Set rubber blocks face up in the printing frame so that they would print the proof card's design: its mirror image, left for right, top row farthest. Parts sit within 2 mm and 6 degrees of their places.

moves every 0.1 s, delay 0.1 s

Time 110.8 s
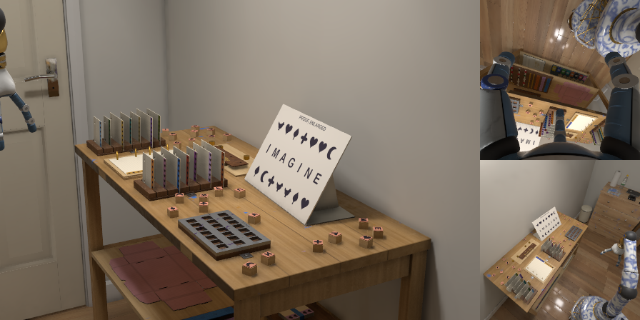C517 R368604630501600500470501596142t500418647i571541647m429541647e310581672

hold
B502500501
B507499503
B515498505
B523497508
B530497511
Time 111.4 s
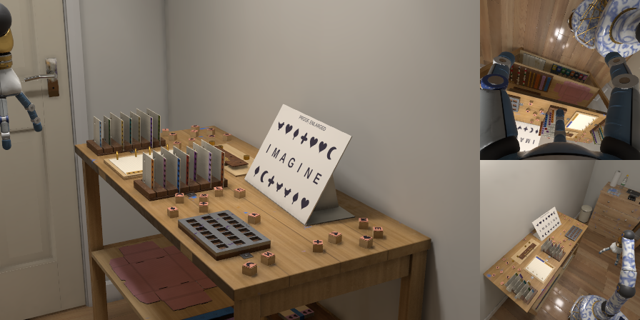C517 R372604632501600500469501595142t500418647i571541647m429541647e313581673

B535496513
B541495515
B546495517
B549495518
B551495519
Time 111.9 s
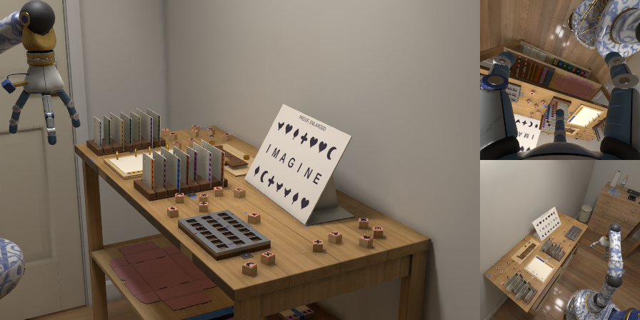C517 R395604641501600500464501593142t500418647i571541647m429541647e331581679

B552494519
B552494519
B550495518
B548495517
B543495516
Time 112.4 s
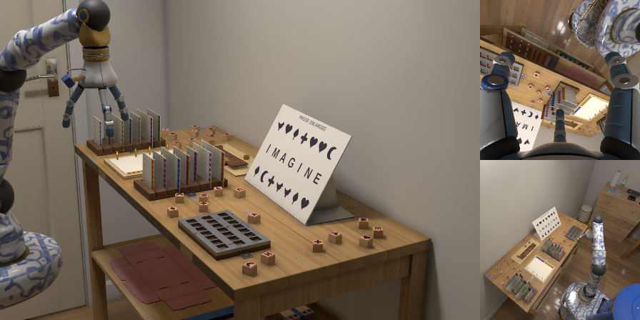C517 R422604655501600500458501591142t500418647i571541647m429541647e357581688

B538495514
B532497511
B525497509
B517498507
B510499504
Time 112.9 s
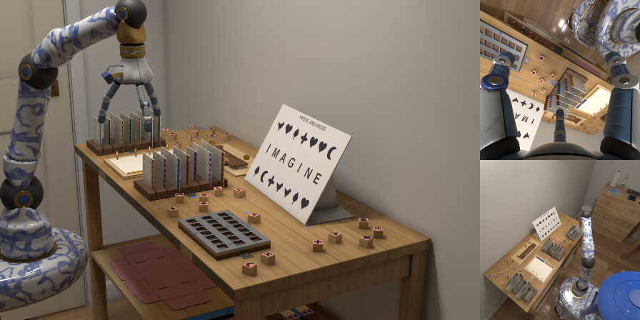C517 R440604665501600500454501589142t500418647i571541647m429541647e374581696

hold
hold
hold
hold
R500500500500501500500t500502500i498499500m502499500
R501500499500503500500t500508500i493496500m507496500
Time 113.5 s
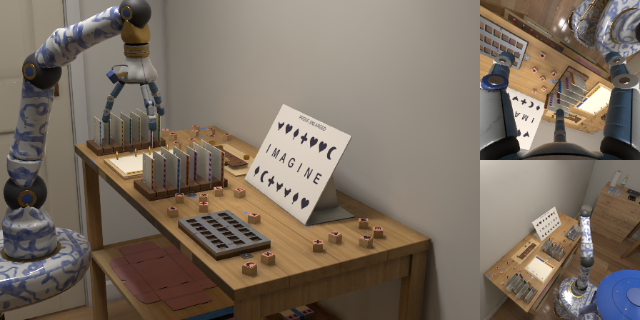C517 R441604666501600500454501589142t500418647i571541647m429541647e377581697

R503502499500508500500t500512500i490494500m510494500
R506505499500514500500t500511500i491495500m509495500
R508511498500522500500t500508500i491495500m509495500
R511518497500529500500t500506500i491495500m509495500
R512524497500533500500t500505500i491495500m509495500
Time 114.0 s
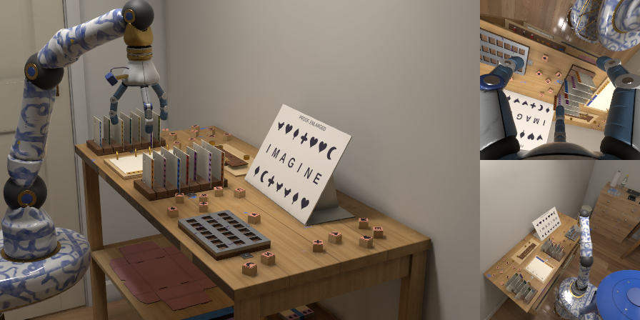C517 R443606665501600500473501596120t500432647i559534647m441534647e378581697

R513529497500535500500t500505500i491495500m509495500
R513531497500536500500t500507500i491495500m509495500
R513533497500537500500t500508500i491494500m509494500
R514533497499536500500t500508500i491494500m509494500
R513532497499536500500t500508500i490494500m510494500
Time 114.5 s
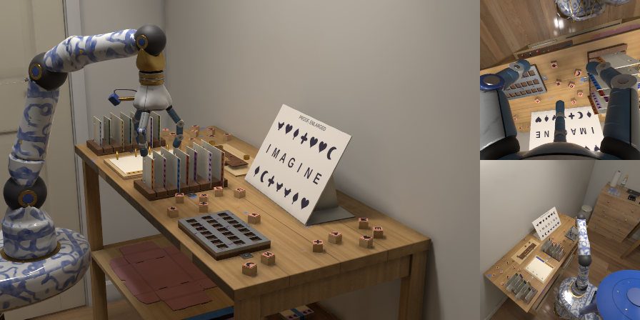C517 R450621663500600500535500594092t500442647i545526647m455526647e380582699

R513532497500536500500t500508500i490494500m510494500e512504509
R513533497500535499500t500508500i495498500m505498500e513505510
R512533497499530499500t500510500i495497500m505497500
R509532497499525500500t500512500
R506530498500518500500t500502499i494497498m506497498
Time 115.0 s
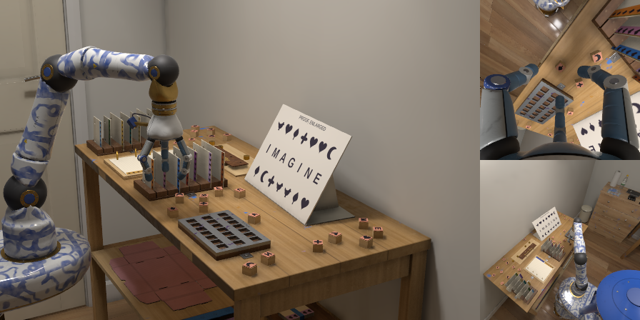C517 R457639661500600500583500556067t500455647i534520647m466520647e387584703

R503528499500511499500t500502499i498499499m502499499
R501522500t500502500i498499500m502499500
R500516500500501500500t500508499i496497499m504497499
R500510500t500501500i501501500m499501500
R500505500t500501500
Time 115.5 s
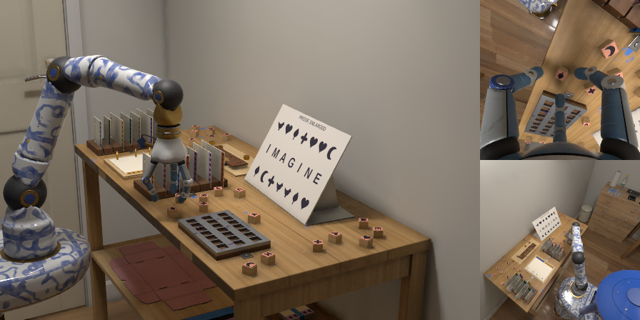C517 R459652661500600500592500539054t500463646i529517646m471517646e390585705

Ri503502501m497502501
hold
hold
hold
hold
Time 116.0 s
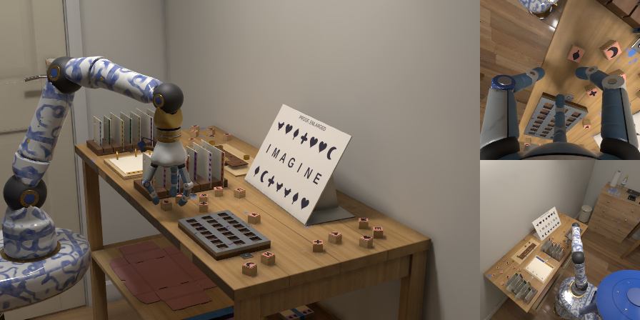C517 R459653661500600500592500539056t500464646i531518647m469518647e390585705

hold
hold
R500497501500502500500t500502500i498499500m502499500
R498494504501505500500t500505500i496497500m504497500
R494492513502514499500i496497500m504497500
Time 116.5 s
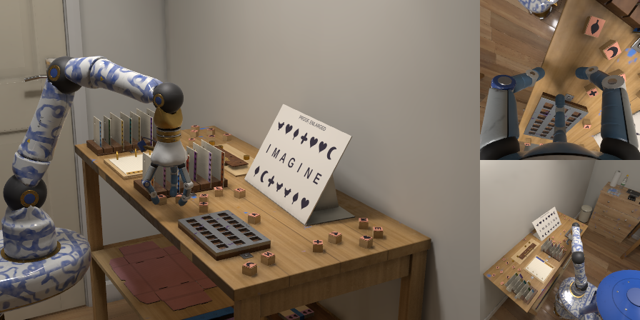C517 R459653661500600500592500538056t500464646i531518647m469518647e390585705

R490492523504525499500t500504500i496497500m504497500
R486495533506536500500t500504500i496498500m504498500
R485501537507541501500t500501500e470491497
R486507534507536502500t500505499i493497498m507497498
R489510526506527502500t500501500i499500500m501500500
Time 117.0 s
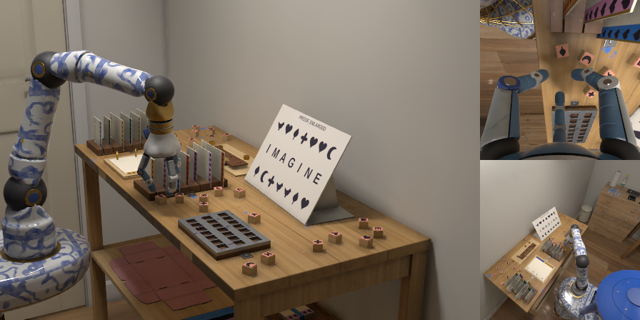C517 R454650674503600507600498491042t500471646i525514647m475514647e378581704

R494509514504516501500t500504499i496497498m504497498
R497506505t500500501i501500501m499500501
R499503501500502500500t500501500i498498500m502498500
Rt500499501i502501501m498501501
R500499500
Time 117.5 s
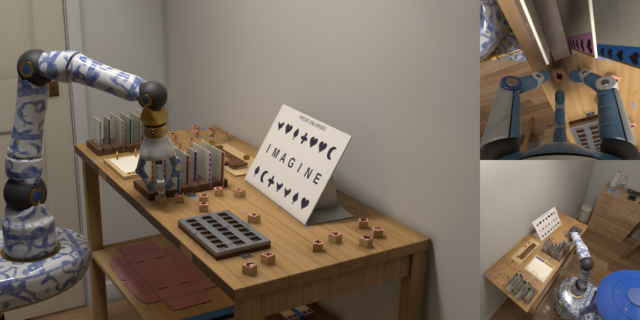C517 R451654681504599512593500464035t500474646i522513646m478513646e372580701

hold
hold
hold
R500501501t500503499i498499499m502499499
R500504501t500506498i493497498m507497498
R500505501501499501500t500501500i499500500m501500500
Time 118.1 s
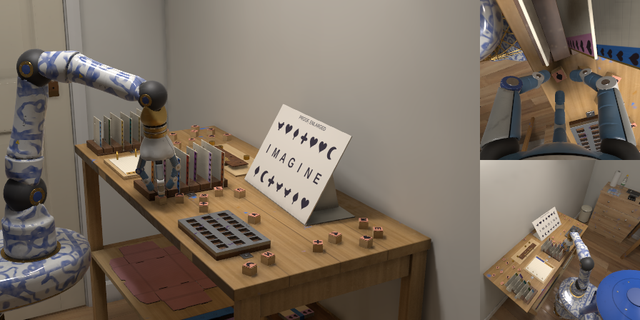C517 R451654682504599512593500464035t500474646i522513646m478513646e372580701

R500505501t500503499i496498499m504498499
R501506501t500498501i503501501m497501501
R500506501i502501501m498501501
R500506500
R500505500
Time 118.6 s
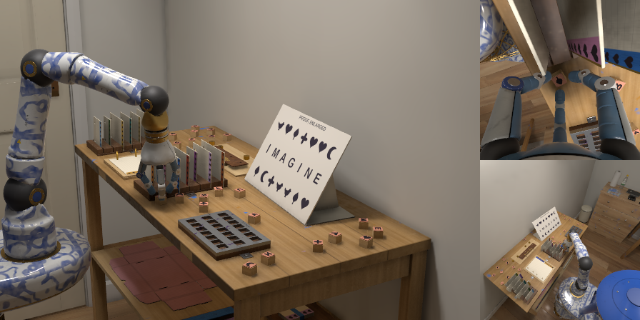C517 R451658682503599513594501465033t500475646i521512646m479512646e374580703

R500506500
R500506500
R500504500
R500503500
hold
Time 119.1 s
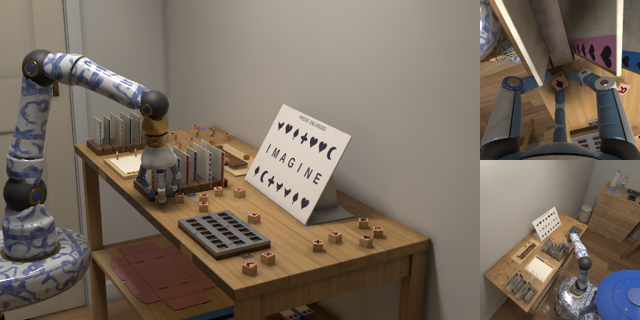C517 R451660682503599513594501465034t500475647i522512646m478512646e375580703

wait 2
Rt500504500i497498500m503498500
Rt500505500i496498500m504498500
Rt500505500i496498500m504498500
Rt500504500i496498500m504498500
Rt500502499i497498499m503498499
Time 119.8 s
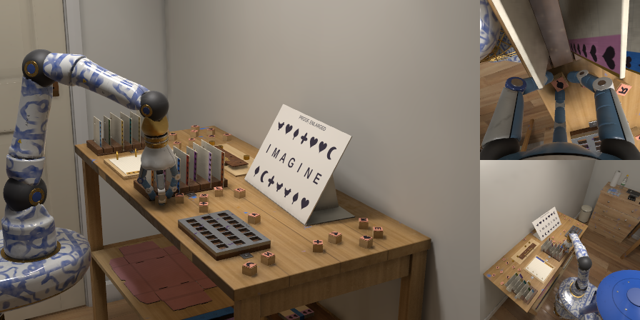C517 R451661682503599513594501465027t500479647i518511646m481511647e375580703

Rt500505498i494496497m507496497
Rt500508496i491495495m510493494
Rt500507497i493496496m509494495
Rt500505498i498499499m504495497
hold
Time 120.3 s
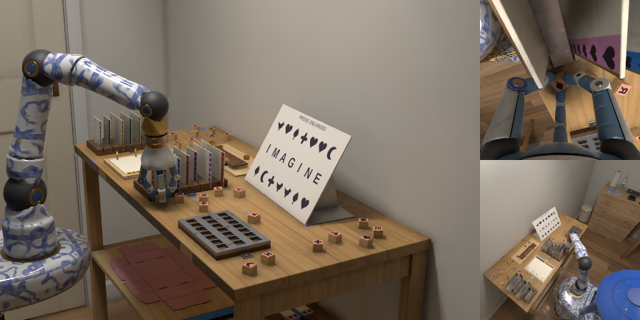C517 R451661682503599513594501465020t500481646i514508644m484511646e375580703

hold
R501495499500499500500m504494498
R502489497500497500500
R508478487499489499500
R514469475498479499500
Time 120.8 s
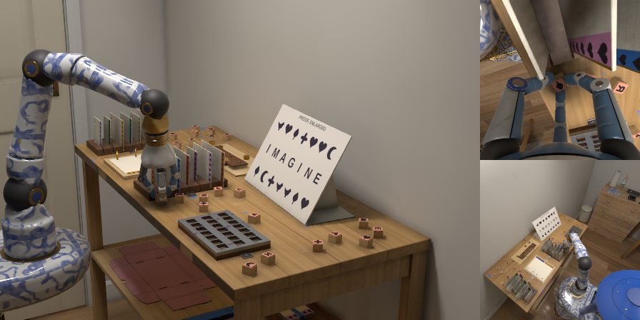C517 R451659682503599513594501467021t500481646i514508645m483511646e375581703

R522472462497468499500
R528481451496459499500t500506497i497498499m506493496
R532491445497454499500t500507497i496497498m507492496
R532498443497453499500
R531503444497454500500
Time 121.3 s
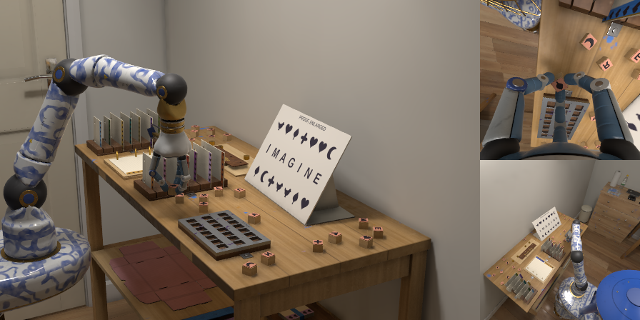C517 R462647661499600508597499525020t500481646i514508645m483510646e396588703

R529506447498456500500
R523512457499465500500
R516516469499475500500
R509513484499486500500e512513491
R504508493499494499500t500508497m507491496
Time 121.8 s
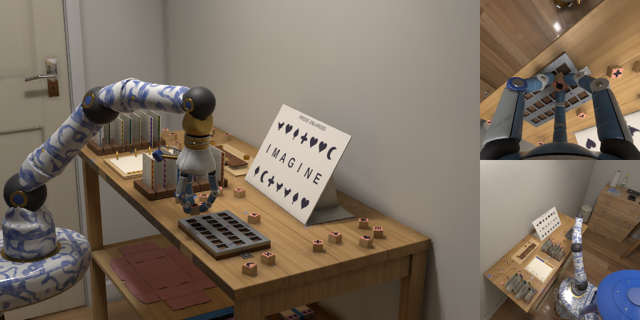C517 R474651637493600503560502580020t500481646i514508644m483510646e415602686

R502503498t500506497i499499499m506492496
R500501500i501500500m504493497
R500501500
hold
hold
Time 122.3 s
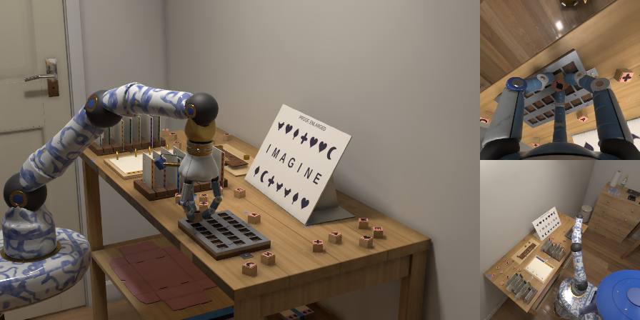C517 R475654636494600502556502583021t500481646i515509645m483510646e417603686

R500502500498498499500
R499504499496496498500
R499504500i499499500m506493497
R499505500i498499500
R500506500m506492496
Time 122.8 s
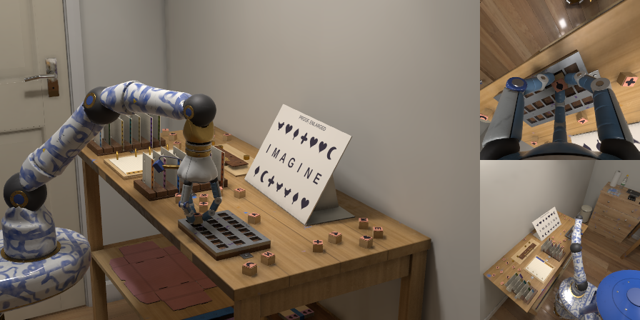C517 R475655635496600498553504585021t500481646i515508645m483510646e415601688

R500505500m507492496
R500504500i498499499
R500503500
Rt500507497
Ri499499499
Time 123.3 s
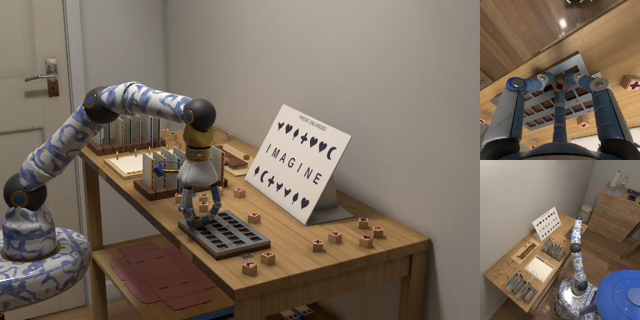C517 R475658635496600498553504585021t500481646i514508645m483510646e415601689

hold
Rt500496499i503501499m498501499
Rt500497499
Rt500497499i502502499m497501499
Rt500496500i503502500m497502500
Ri504503501m496502501
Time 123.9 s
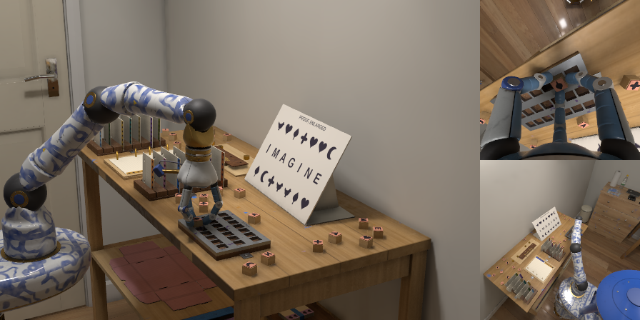C517 R475658635496600498553504585026t500478645i516509644m481511645e415601689

Rt500497501i505503502m498501501
Rt500499501i503502501
Rt500499501i501501501m501500501
Rt500500501i501500501m502499501
Rm503499501
Rm502499501
Rm500500501
Rm498501501
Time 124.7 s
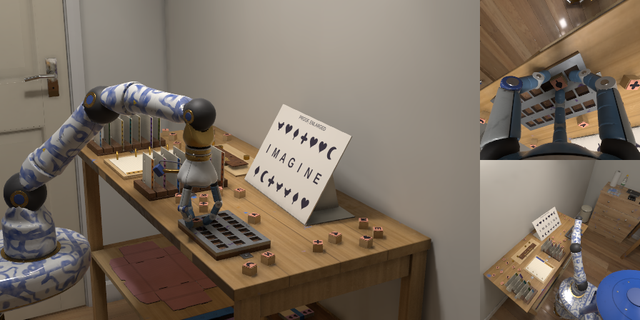C517 R475657635496600498553504585033t500474646i522512646m481511647e415601689

R500500500m496502500
R500499500m497502500
R500497500m498502499
R500495500
R500494500m500499500
Rt500499500
hold
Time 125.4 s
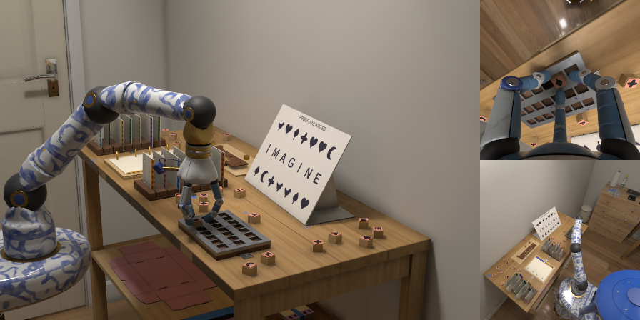C517 R475656635496600498553504585035t500474646i522512646m478513646e415601688

Rm501500500
hold
R500499500
R500496500e501498500
R500491500e501493500
R500486500e501486500
R500481499e501481500
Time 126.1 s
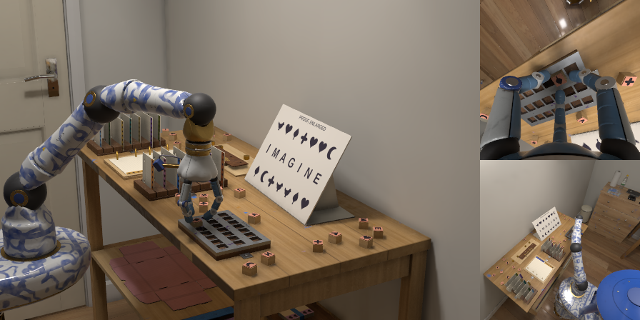C517 R475654635496600498553504585035t500473646i522512646m479513646e415600688

R500477499e500478499
R500473500e500478498
R500475500e500479499
R500478500e500479500
R500479500e500478500
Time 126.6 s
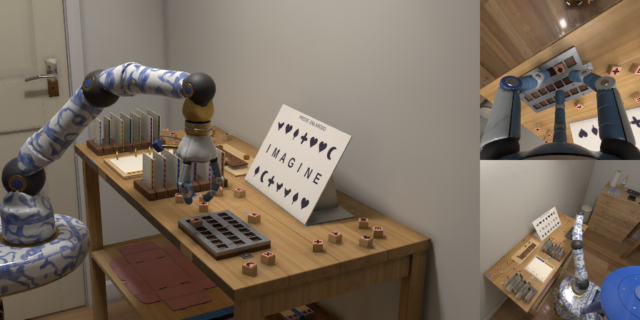C517 R475642635496600498553504585035t500473646i522512646m479513646e415590688

R499478500e500478500
R500478500e500479500
R500479501e500479500
R500479500e500479500
R500479500e500479500
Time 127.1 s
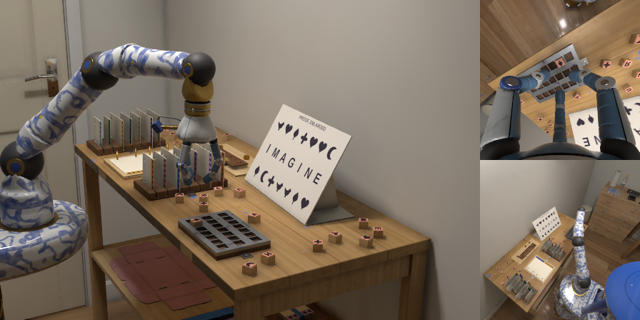C517 R475630635496600498553504585035t500473646i522512646m479513646e415578688

R500480500e501479500
R500479500e500479500
R500478500e500479500
R500478500e500479500
R500479500e500479500
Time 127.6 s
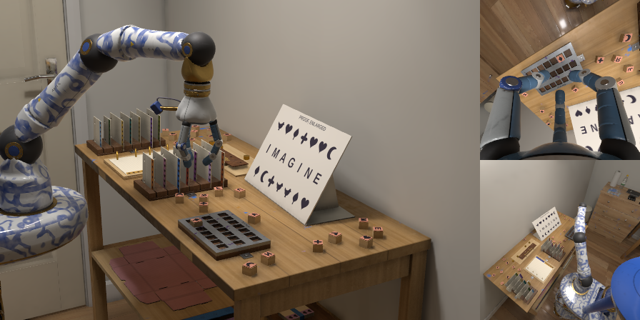C517 R475619635496600498553504585035t500473646i522512646m479513646e415567688

R500480500e500479500
R500479500e500479500
R500479500e500479500
R500479500e500479500
R500479500e500479500
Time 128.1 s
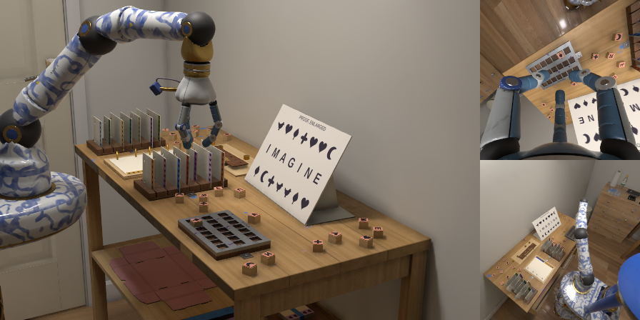C517 R475608635496600498553504585035t500473646i522512646m479513646e415556688

R500482500e500479501
R500487500e500480502
R500492500e500487501
hold
hold
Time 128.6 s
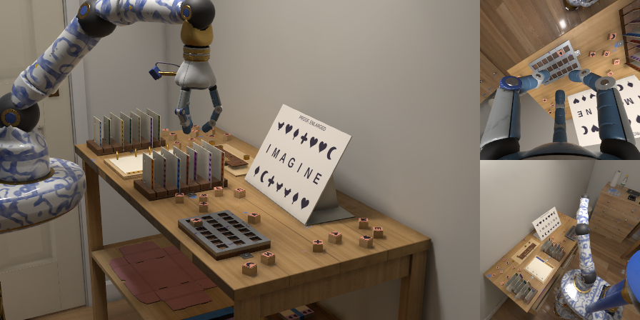C517 R475601635496600498553504585035t500473646i522512646m479513646e415547688

R499499504t500498500i503502500m497502500
R499499511500499500500t500493500i508505500m492504500
R498499527t500491500i509506500m491505500
R497499543500498500500
R495499557500497500500m496502500
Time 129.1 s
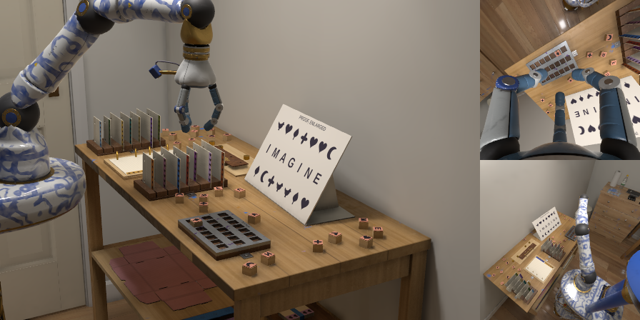C517 R475601640496600498552504585048t500467646i528516646m473516646e413544692

R495499564501497500500
R495499567501497500500e476485530
R495499567501497500500
R495499568501497500500
R495499567501497500500
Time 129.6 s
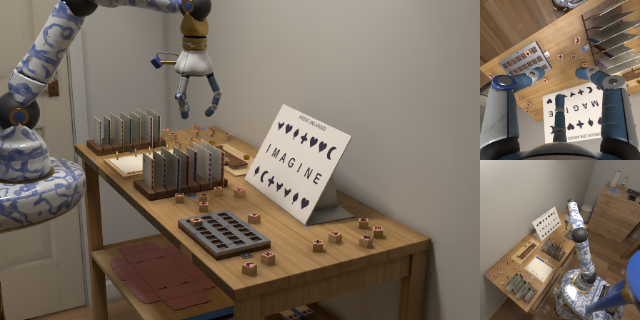C517 R473600673497600498548503588056t500464646i531518646m469518646e401536707

R495500566501497500500
R495500568501497500500
R495500568501497500500
R496499567501497500500e493503520
R496499567501497500500
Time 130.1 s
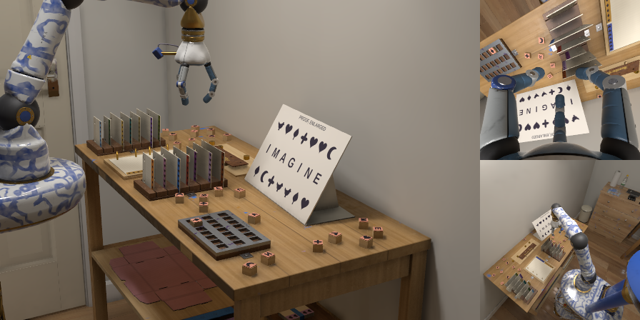C517 R471600708498600498543502590056t500464646i531518646m469518646e392533716

R496500568501496500500
R495500567501497500500
R495501566501497499500
R496505567501497499500
R496511567501497500500e506517530
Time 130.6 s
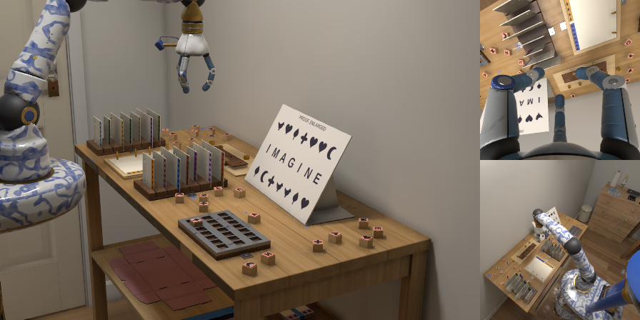C517 R470600744498600499538502593056t500464646i531518646m469518646e391536727

R496523567501497500500
R495535568501497499500
R495543567501497499500
R496547566501497499500
R497549561501497499500
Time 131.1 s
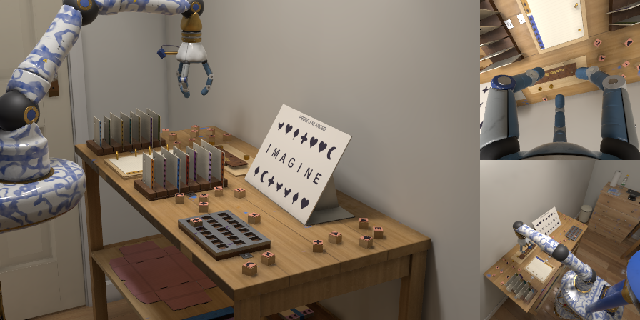C517 R468614779499600499533502594056t500464646i531518646m469518646e395548744

R497548553501497499500
R498543536502498499500
R499537520
R501524507
R501513502e498505505
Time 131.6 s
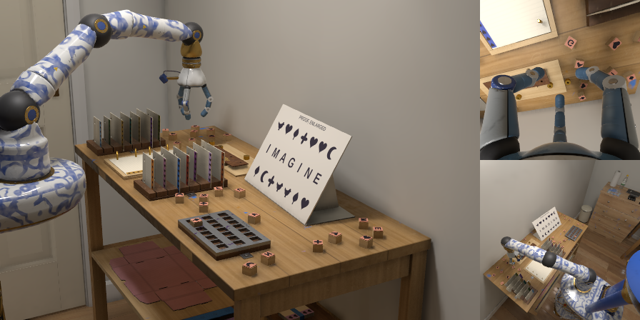C517 R467637803499600499529501596056t500464646i531518646m469518646e400565756

hold
R500501499
hold
hold
R500500501500502500500
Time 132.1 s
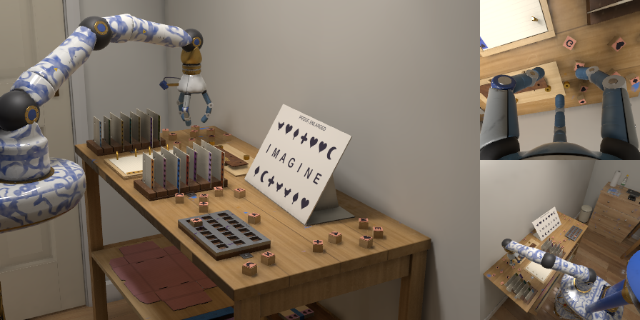C517 R467641803500600500529500596056t500464646i531518646m469518646e400566758

R500500504500506500500
R499502511500516500500
R498506517500525499500
R497514521499532499500
R497522523500534499500
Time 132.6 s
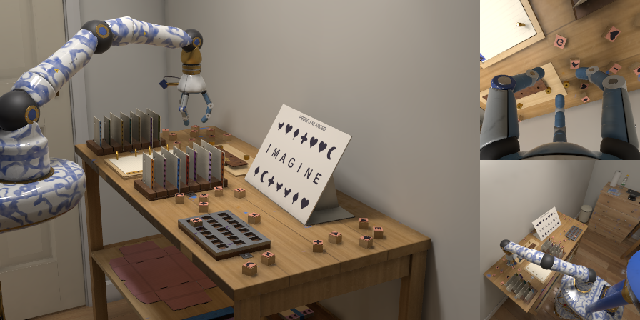C517 R466642807500600500549500587056t500464646i531518646m469518646e400570760

R498526519500528500500
R498525513501519500500
R499517506501510500500
R500509502
hold
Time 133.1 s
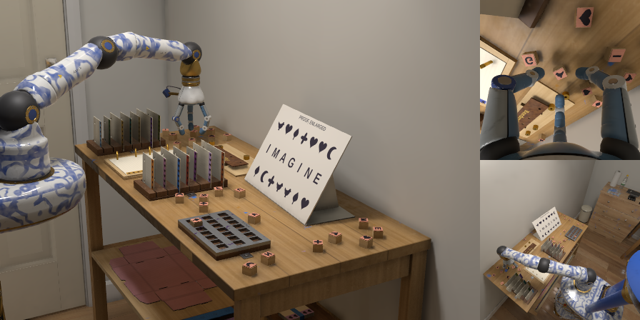C517 R465653815500600500580500560056t500464646i531518646m469518646e402581764

R500501500
hold
hold
R500503500500501499500t500502500i499499500m502499500
R500507500t500508500i494496500m507496500
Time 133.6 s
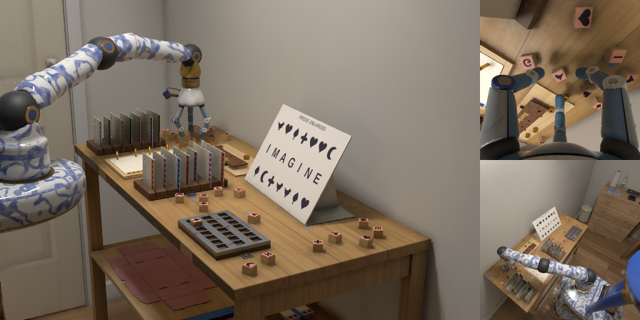C517 R465654815500600500580500559056t500464646i531518646m469518646e402581764

R500511500500501500500t500512500i491494500m510494500
R500513500500501500500t500512500i491494500m510494500
R500511500t500511500i490495500m510494500
R500507500t500505500i492496500m504498500
R500503499t500504500i496498500m504498500
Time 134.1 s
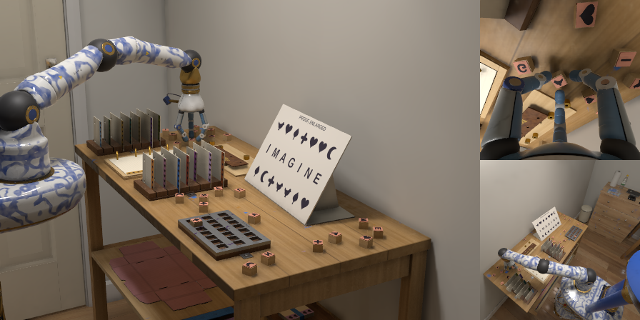C517 R465659816501600500582500558030t500478647i521512646m480511647e402583765

Rt500501500i500499500m501499500
R500500500t500504498i497498498m505496497
Rt500507497i493496496m509494495
Rt500509496i491495495m511493494
Ri493496497
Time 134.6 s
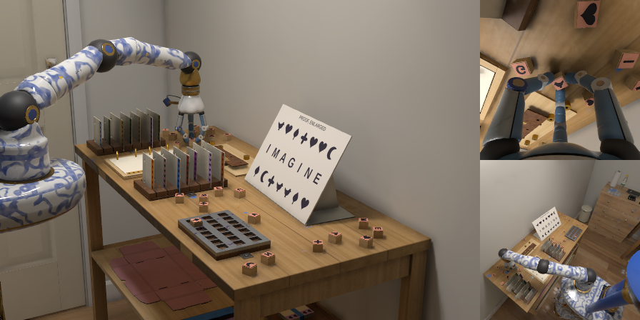C517 R465660816501600500582500558021t500481646i515508645m483511646e402583765

R500499500t500505498i498499500m506494498
R500495499
R500488497500501500500m506493497
R501473488500505500500i497499499
R502460477500510500500
